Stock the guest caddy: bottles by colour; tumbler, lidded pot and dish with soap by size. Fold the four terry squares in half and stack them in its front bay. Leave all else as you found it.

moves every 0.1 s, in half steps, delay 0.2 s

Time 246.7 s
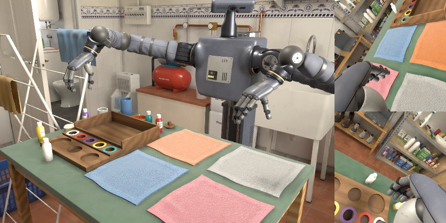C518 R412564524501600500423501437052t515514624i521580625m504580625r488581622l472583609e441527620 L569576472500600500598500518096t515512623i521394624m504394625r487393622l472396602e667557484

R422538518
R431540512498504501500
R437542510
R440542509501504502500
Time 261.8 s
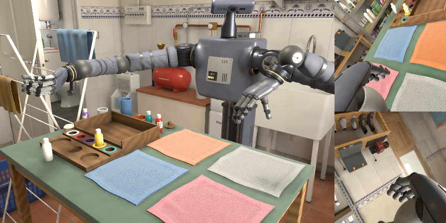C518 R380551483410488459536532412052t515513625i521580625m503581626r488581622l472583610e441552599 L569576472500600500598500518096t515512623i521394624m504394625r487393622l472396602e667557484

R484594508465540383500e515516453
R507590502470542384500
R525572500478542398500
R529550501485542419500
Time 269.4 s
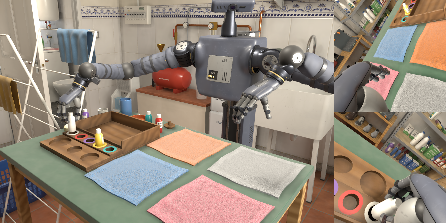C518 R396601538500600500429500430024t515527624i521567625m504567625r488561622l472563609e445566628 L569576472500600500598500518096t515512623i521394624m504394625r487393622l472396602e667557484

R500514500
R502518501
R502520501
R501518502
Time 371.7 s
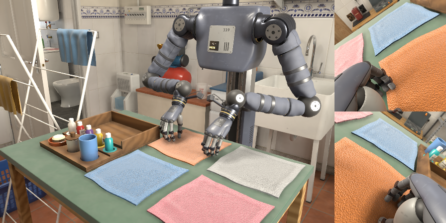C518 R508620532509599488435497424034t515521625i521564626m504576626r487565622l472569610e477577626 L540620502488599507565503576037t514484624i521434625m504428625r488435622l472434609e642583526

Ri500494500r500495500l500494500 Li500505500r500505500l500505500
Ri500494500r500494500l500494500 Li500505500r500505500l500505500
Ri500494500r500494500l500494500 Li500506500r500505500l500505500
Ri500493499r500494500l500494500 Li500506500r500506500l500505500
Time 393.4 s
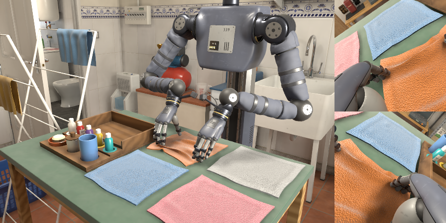C518 R503619527515599496435507424096t515489623i521604624m504604625r488605621l472603603e475576620 L534619498493599514565493576096t515510623i521396625m504397626r488395622l472398604e632586522

hold
R498502499
Rr500500501 Lm499496499
R498500499500500500500m499505500 L499500498498500501500
R500496500497500503500 L500496500497500503500
R500492500495500505500r501500500 L501492502495500503500m499498500
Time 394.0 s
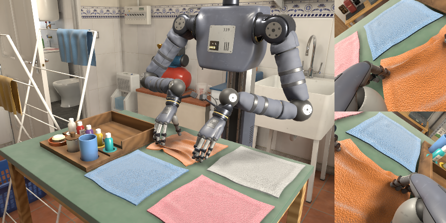C518 R503619527515599496435506424096t515489623i521604624m504605625r487606621l472603603e475576620 L534619497493599514565494576096t515510623i521396625m504394625r488395622l472398604e632586521

R502492501493500506500m500501499r500499500 L501490502493500506500m500501500
R502492501495500503500m500497500 L501492502495500505500m501504500
Rm500496500
Lm501503501
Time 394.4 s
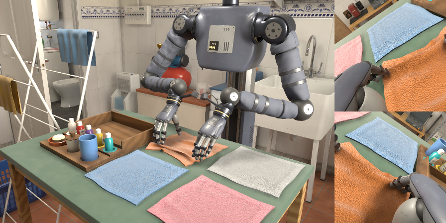C518 R503617526511599492435501424096t515489623i521604624m504609625r488605622l472603603e475577621 L534617497490599510565499576096t515510623i521396625m503392625r488395622l472398604e633586523

Lm500501501
hold
Rt500505501i500491501m500494500r500495500l500496502 Lt500490501i500506501m500506500r500505500l500505503
R501500502499500502500t500511501i500485501m500487500r500489500l500491504 Lt500484501i500512501m500512500r500511500l500510505
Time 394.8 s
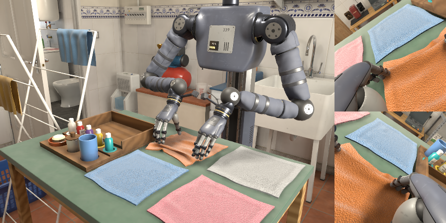C518 R503617526511599491435501424096t515489623i521604624m504605625r487605622l472603603e475577621 L534617497490599509565500576096t515510623i521396625m504395625r488395622l472398604e634586523

Rt500513500i500486500m500487500r500489500 L500500500498500501500t499485501i500513500m500512500r500511500l500510505
Rt500511500i500488500m500488500r500489500l500494503 Lt499488500i500510499m500512500r500511500l500511503
Rt500511500i500495500m500489500r500489500l500491503 Lt500494500i500510500m500511500r500511500l501505501
R502500501t500506500i500495500m500495500r500496500l500491502 L502500499t500493500i500502500m500501500r500507500l500502500
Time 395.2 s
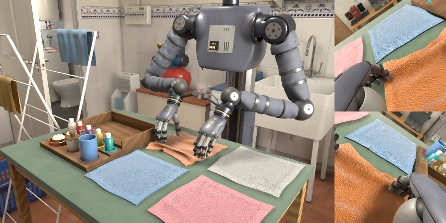C518 R503617527510599491435500424075t515501624i521589625m504592625r487594622l472594607e475577621 L534617497489599509565500576072t515495625i521409626m504407625r488406622l472409608e634586523

R502500501498500501500t500505500m500495500r500496500 L502500501498500501500t500499500i500501500m500501500r500501500l500498499
R502500501t500501500i500498500m500499500r500497500 Lt500496500i500502500m500502500r500502500l499499499
Rt500509500i500495500m500497500 Lt501485498i500510499m500507499l499498499
R501500502t500501500i500499500m501500500 L500500500501500502500t500501500i500501500m500501500r500501500l499497498
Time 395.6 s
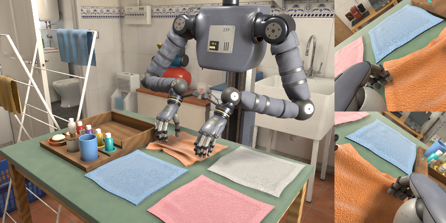C518 R503617527510599490435499424060t515509624i521583625m504584625r487586622l472585609e476577622 L535617498489599508565501576061t515489625i521414625m504412625r488414622l474417611e634586523

Ri500501500m500499500 Lt500504500i499500500m500501500r500502500
R502500501499500502500t500497500 L502500499498500501500i500497500r500501500l499497498
Ll499497498
R502500501 L501500502m500501500l499497498
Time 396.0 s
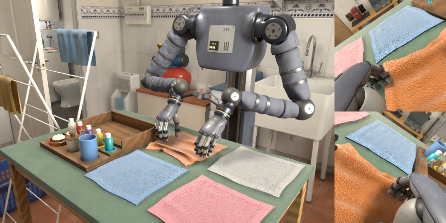C518 R503617527510599490435498424056t515511624i521582625m504583625r487584622l472585609e476577622 L534617497488599508565502576056t515487624i521417625m504416625r488416622l474418611e635586524

R501502502 L501500502499500502500l499496498
R501502502498500501500 Ll499496498
R501500502 Ll499496498
Ll499497498
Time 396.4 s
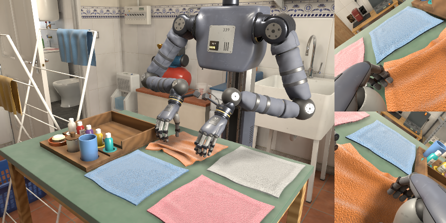C518 R504617527509599489435497424057t515511625i521583625m504583625r487584622l472585609e476577622 L535617498487599507565503576057t515489624i521417625m504417625r488416622l473418611e636585524

R502500501 L502502499l499497498
L502502499498500501500l499497498
R502502501499500502500 L501504502l499496498
R500506500 L501506502l499496498
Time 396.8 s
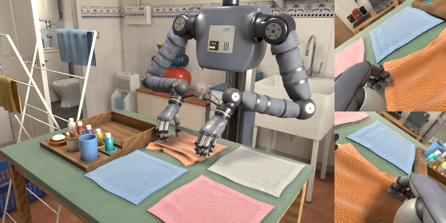C518 R504617528509599488435497424057t515511625i521583625m504583625r487584622l472585609e476577623 L535617498487599506565503576057t515489624i521417625m504417625r488416622l473418611e636585524

R500510500 L500510500l499496498
R500514500 L500512500l499497498
R500514500 L500512500l499497498
R500508500 L500510500l499497498
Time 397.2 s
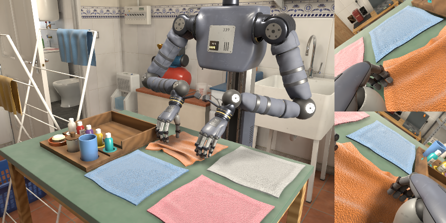C518 R504619528508599488435496424057t515511625i521583625m504583625r487584622l472585609e477577623 L535619498487599506565504576057t515489624i521417625m504417625r488416622l473418611e636585525

R501506502 L500508500l499496498
Ll499496498
Ll499496498
Ll499496498
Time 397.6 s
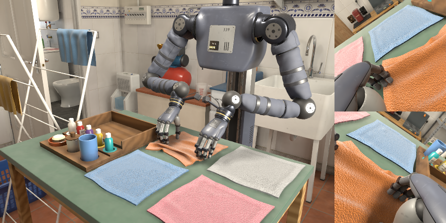C518 R504620528508599487435495424057t515511624i521583625m504583625r487584622l472585609e477577624 L535620498487599506565504576057t515489624i521417625m504417625r488416622l473418611e637585525

R500506500 Ll499497498
Rt500505500i500495500m500495500r500495500l500495500 Lt500495500i500506500m500505500r500505500l499496498
Ll499496498
Ri500495500r500495500l500495500 Lr500505500l499496498
Ri500495500m500495500r500495500l500495500 Lt500495500i500505500m500505500r500505500l499496498
Ri500495500m500495500r500494500l500495500 Lt500495500m500505500r500505500
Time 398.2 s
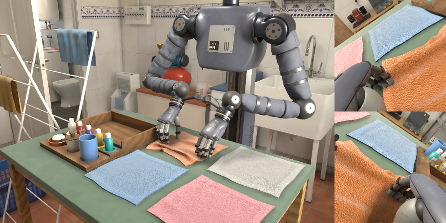C518 R504620528508599488435496424053t515512624i521579625m504580625r487580622l472580609e477577624 L535620498487599506565504576053t515489624i521422625m504420625r488421622l473418611e636585525

R498506501500500500500t501505500i500495500m500495500l500495500 Li500504500m500505500r500505500
Rt501500500i500495500m500495500r500494500l500495500 Lt500499500i500504500m500505500r500506500l499492498
Ri500495500m500495500r500494500l500495500 Li500504500m500505500r500506500
Ri500495500m500495500r500494500l500495500 Li500504500m500506499r500506500
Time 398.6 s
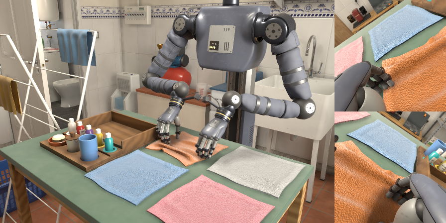C518 R504620528508599488435496424048t515512624i521573625m504576625r487574622l472575609e477577624 L535620498487599506565504576048t515488624i521427625m504423626r488426622l473417611e636585525

Rt500501500i500495500m500494500r500494499l500495500 Li500504500r500506500
Ri500495500m500494500r500493499l500495500 Li500504500m500506499r500506500
Ri500495500m500494499r500494499l501495500 Li500504500m500505500r500506500
Ri500495500m500498499r500495500l501495500 Li500504500r500506500
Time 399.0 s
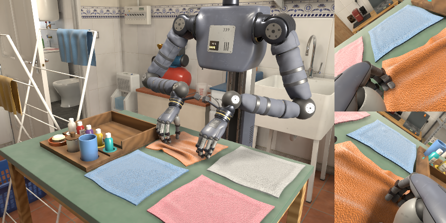C518 R504620528508599487435495424044t515511624i521567625m504573626r487568622l472568609e477577624 L535620498487599506565504576045t515489624i521432625m504427625r488434622l472410609e636585525

Ri500495500r500495500l500495500 Li500504500m500505500r500506500
Ri500495500r500495500l500495500 Li500504500m500505500r500506499
Ri500495500r500494500l500495500 Li500504500m500506500r500506499
Ri500495500r500494500l500495500 Li500504500m500506499r500506500
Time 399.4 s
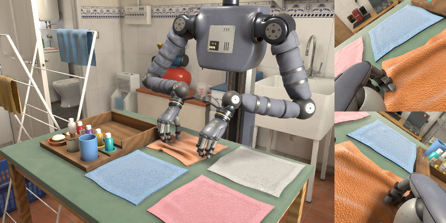C518 R504620528508599487435496424040t515511624i521561625m504571625r487563622l472562609e477577624 L535620498487599506565504576041t515489624i521437625m504430626r488441622l472410609e636585525

Ri500494500r500494499l500495500 Li500504500m500502499
Ri500494500r500493499l500495500 Li500504500r500505500
Ri500494499r501493499l500495500 Li500504500r500506500
Ri500493499r501493499l500494500 Li500505500
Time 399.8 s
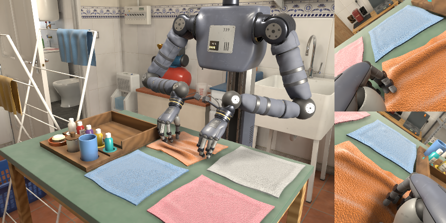C518 R504620528508599488435496424036t515511624i521555626m504570625r487558622l472556609e477577624 L535620498487599506565504576038t515490624i521441625m504433625r488447622l472410609e636585525

Rt500509500i500498499r501499499l500499500 Li500505500
Rt501524497i499492497m500496499l501505500 Li500505500r500502499
Rt503538491i499486493m501492498r500498498 Li500506499
Rt504544486i498481491m501488497r501494497l500503500 Li500506499
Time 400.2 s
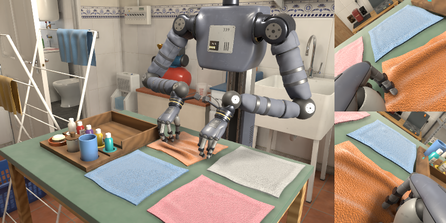C518 R504620528508599488435496424033t515512625i521549625m504570625r488556622l472551609e477577624 L535620498487599506565504576035t515489624i521446626m504432625r488452622l472410609e636585525

Rt503532487i499483491m500489497l500497500 Lt500494500i500503499r500496500
R500504500t503531487m500492498r500496498l500495500 Lt501478498i499507497m500505499r500493500
Rt503531487m500493499l500494500 Lt503464492i498514493m500509497r500494500l501501500
Rt503531486m500495500r500499500 Lt504455487i498515492m500512496r500498500l501502501
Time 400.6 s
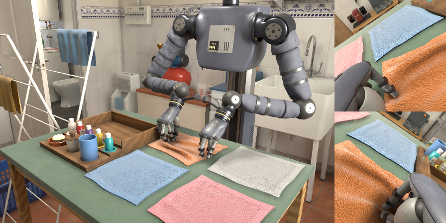C518 R504620528508599488435496424007t516531623i520546624m504559622r488553620l472555609e477577624 L535620498487599506565504576033t515489624i521451625m504432625r488453621l472410609e636585525

Rt503532486m500496500 Lt504464487i498512493m500512497r500503500
Rm500496500 Lm500509498r500504500l500502501
Rt503533485r500499500 Lt504466486m500506499r500505500
Lt504464485m500506499
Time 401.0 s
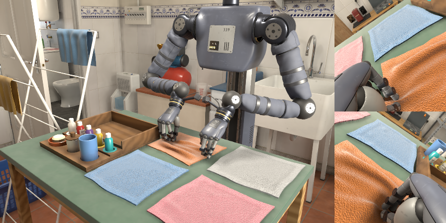C518 R504620528508599488435496424001t516533623i521547624m504552621r488552620l472549609e477577624 L535620498487599506565504576007t515473623i521458623m504445622r488449621l472411609e637585525

Rm500498499 Ll500499500
Rr500498499 Lt504464485m500503500
Rt503533484 Lt504464484m500503500
Lt504464484
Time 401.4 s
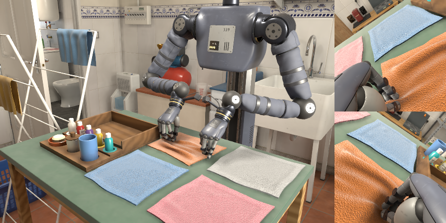C518 R504620528508599487435496424000t516534623i521548625m504550621r488552620l472549609e477577624 L535620498487599506565504576003t516471624i521456623m504451621r488453621l472412610e637585525

Lt504463484m501503499
Lm501503499
hold
R498502499 L499504496
R498498499 L499502496
R498494499i497479489 L499496496t504463483m500504498
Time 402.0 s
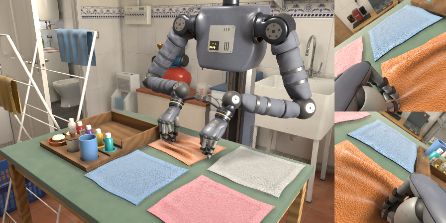C518 R504620528508599487435496424000t516534623i521548625m504550621r488552620l472549609e477577624 L535620498487599506565504576002t516470624i521455624m505452622r488453621l472412610e637585525

R498490499 L499492496
R500486500t504531485 L499488498i497518490
R500486500t504531485m500497499 L500486500
R500486500 L500486500e499498490
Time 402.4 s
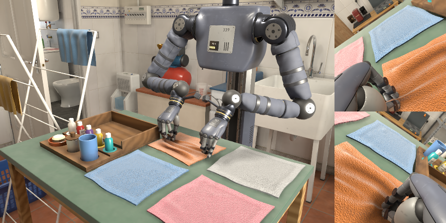C518 R504618528508599488435496424000t515536622i522548625m504551622r488551620l472549609e477577624 L535619498487599506565504576001t516470624i521454624m505452622r488453621l472412610e636585525

R500486500 L500486500
R500486500m501496499 L500486500
R500488500 L500488500
R498492501 L500490500
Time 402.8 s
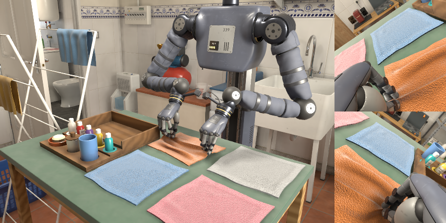C518 R504616528508599488435496424000t515537623i522549625m504551622r488550619l472549609e477577623 L535616498487599506565504576001t516469624i521454624m505452622r488453621l472412610e636585524

R500494500m500496498 L500494500
hold
hold
hold
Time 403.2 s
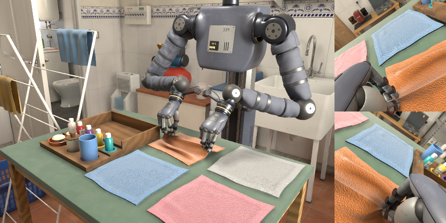C518 R504614528508599488435496424000t515537623i522549625m504550623r488550619l472549609e476577623 L535614498487599506565504576001t516469624i521454624m505452622r488453621l472412610e636585523

hold
R500496500 L500496500
R498492499e490496494 L500492500
R498486499 L500486500
R500480500 L500480500
R500474500 L500474500
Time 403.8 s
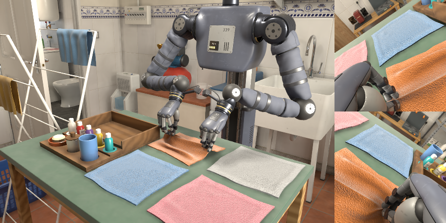C518 R504613528508599488435496424000t515537623i522549625m504550623r488550619l472549609e475577622 L535613498487599506565504576001t516469624i521454624m505452622r488453621l472412610e635585523

R499470498 L500470500
R498470499 L500468500
R499470498 L500470500
R499470498502500499500 L500470500
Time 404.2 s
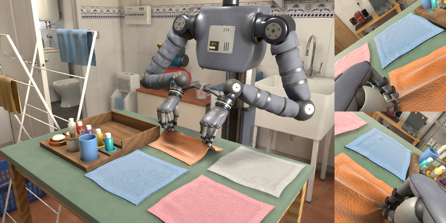C518 R504607527508599488435496424000t515537623i522549625m504550623r488550619l472549609e474576621 L535607498487599506565504576001t516469624i521454624m505452622r488453621l472412610e634586522

R498470499 L500470500502500499500
R498470499 L500470500
R498470499 L498468499
R497468495e489492482 L497468497
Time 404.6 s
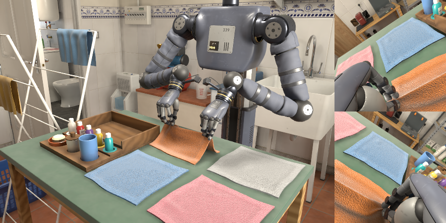C518 R503600527508599488435496424000t515537623i522549625m504550623r488550619l472549609e474576618 L535601498487599506565504576001t516469624i521454624m505452622r488453621l472412610e631586520

R494468493501500498500e488490478 L497468497501502498500
R494468491e490494478 L497468495
R491468490 L494468493
R491468490 L494468493502500499500
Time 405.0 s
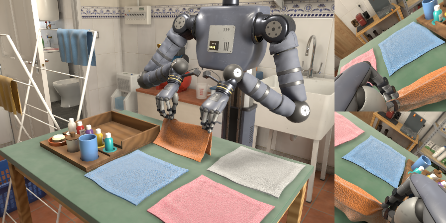C518 R503593526509599489435497424000t515537623i522549625m504550623r488550619l472549609e472575614 L534594497488599507565503576001t516469624i521454624m505452622r488453621l472412610e627586517

R491466490502500499500 L494466493
R489466488 L491466490
R488466487 L488464487
R488464485 L488464485501500498500
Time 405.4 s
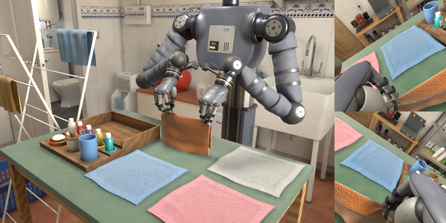C518 R501586524509599489435498424000t515537623i522549625m504550623r488550619l472549609e470574608 L533586496488599508565502576001t516469624i521454624m505452622r488453621l472412610e620586514

R485462483502500499500 L486464485
R483462484 L485462483
R485464483 L485462483
R488466485499500498500 L488466485502500499500
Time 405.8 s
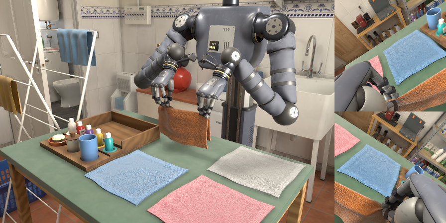C518 R498578521510599490435499424000t515537623i522549625m504550623r488550619l472549609e469571601 L530578493489599508565501576001t516469624i521454624m505452622r488453621l472412610e611585508

R489470488e488484478 L489472488
R492480492 L494480491
R495488495502500499500 L497488495
R499494498 L498494499
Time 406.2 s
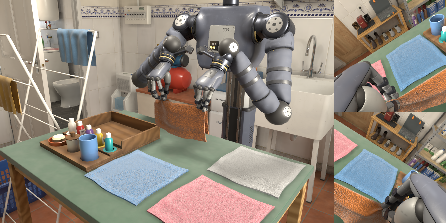C518 R495571517511599490435500424000t515537623i522549625m504550623r488550619l472549609e467568595 L528571489489599509565500576001t516469624i521454624m505452622r488453621l472412610e602583503

hold
hold
hold
hold
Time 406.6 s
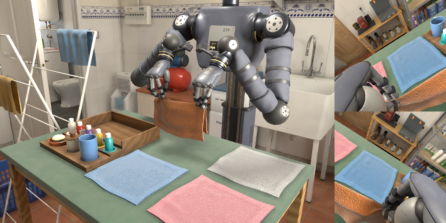C518 R494569516511599491435501424000t515537623i522549625m504550623r488550619l472549609e466567594 L527569489489599509565500576001t516469624i521454624m505452622r488453621l472412610e601582502

hold
hold
hold
hold
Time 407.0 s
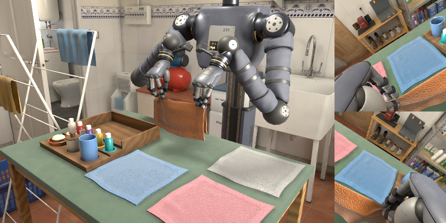C518 R494569517511599491435500424000t515537623i522549625m504550623r488550619l472549609e466567594 L527569489489599509565500576001t516469624i521454624m505452622r488453621l472412610e601582502

hold
hold
hold
hold
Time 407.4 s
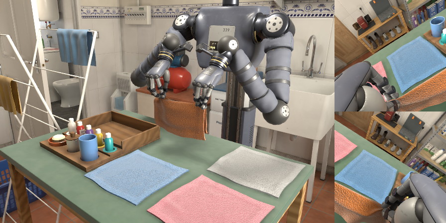C518 R494569517511599491435500424000t515537623i522549625m504550623r488550619l472549609e466567594 L527569489489599509565500576001t516469624i521454624m505452622r488453621l472412610e601582502

hold
hold
hold
hold
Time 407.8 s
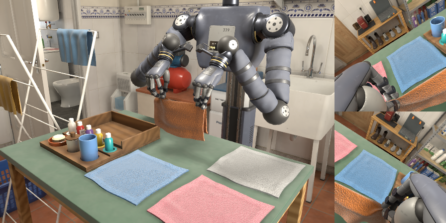C518 R494569517511599491435500424000t515537623i522549625m504550623r488550619l472549609e466567594 L527569489489599509565500576001t516469624i521454624m505452622r488453621l472412610e601582502

hold
hold
hold
hold
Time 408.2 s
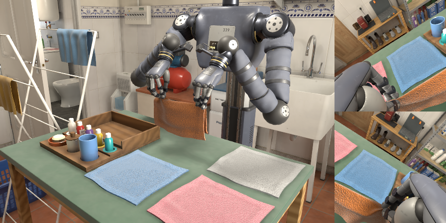C518 R494569517511599491435500424000t515537623i522549625m504550623r488550619l472549609e466567594 L527569489489599509565500576001t516469624i521454624m505452622r488453621l472412610e601582502

hold
hold
hold
hold
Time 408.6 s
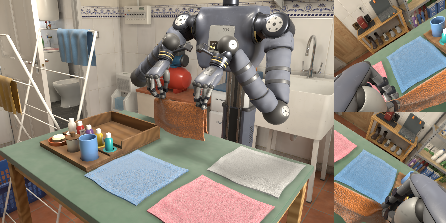C518 R494569517511599491435500424000t515537623i522549625m504550623r488550619l472549609e466567594 L527569489489599509565500576001t516469624i521454624m505452622r488453621l472412610e601582502

hold
R497500503 L497500503
R492500508 L492500508
R484500517500498500500 L484500517
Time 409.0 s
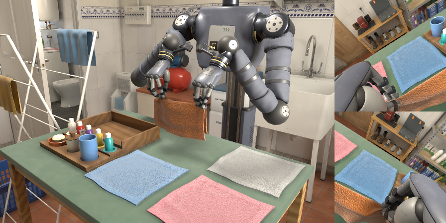C518 R494569517511599491435500424000t515537623i522549625m504550623r488550619l472549609e466567594 L527569489489599509565500576001t516469624i521454624m505452622r488453621l472412610e601582502

R475500523 L475500523499502498500e481494497
R466500529500498500500 L466500529e476488486
R462500535501498502500 L462500535500502500500e474486480
R459502540501498502500 L459500540500502500500e473480474
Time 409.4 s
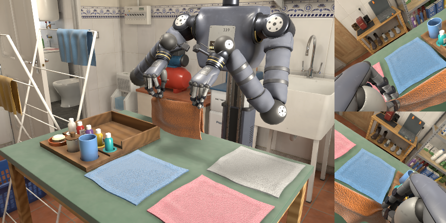C518 R491569520511599491436500424000t515537623i522549625m504550623r488550619l472549609e464567599 L524569492490599509566500575001t516469624i521454624m505452622r488453621l472412610e598582502

R457500540500498500500 L459500540500502500500e471474468
R457500540500496500500 L459500540500504500500e469470467
R457502540 L457500540e465468470
R459502540 L457500540500502500500e460466473
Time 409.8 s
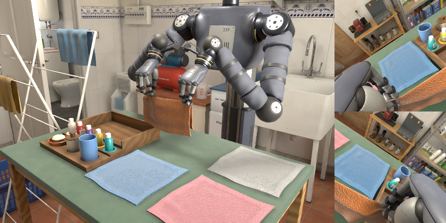C518 R482569528510599492437500422000t515537623i522549625m504550623r488550619l472549609e460564612 L514570500490599509567500574001t516469624i521454624m505452622r488453621l472412610e591577497

R459500540500498500500 L459500540500504500500e458464474
R456500538501496502500 L458500538e457462476
R456500538 L456500538500502500500e456460481
R457500540502498499500 L457500540500504500500e455458485
